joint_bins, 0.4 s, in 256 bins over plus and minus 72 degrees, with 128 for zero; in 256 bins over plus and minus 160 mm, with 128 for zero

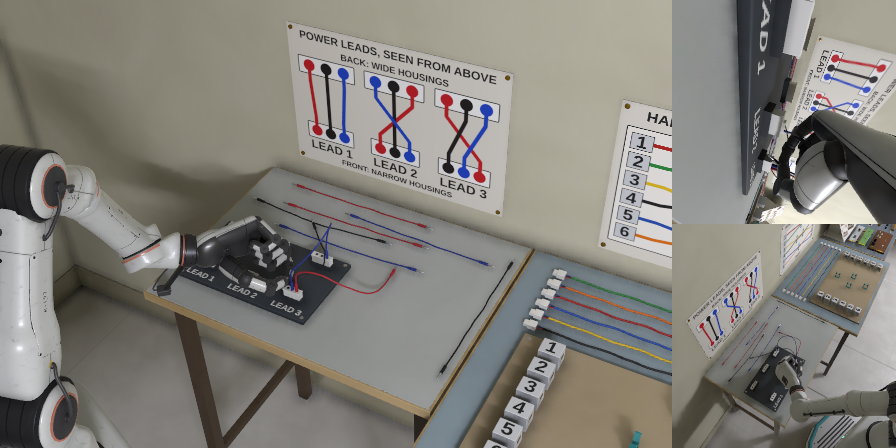R joints -36 20 130 -126 74 55, 598 77 839, 37 -85 -38, 92 39 5, 0, tips 25 57 155, 29 75 158, 9 62 96, -14 59 86, -30 57 78. Torso joints 380. Base. Camera -66 -1007 2030, 45 62 -64, 78 -62 -6

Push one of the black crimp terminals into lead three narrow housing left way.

128 128 129 128 128 128 1 128 131 127 128 126 126 128 128 127 128 128 127 128 129 127 128 128 128 128
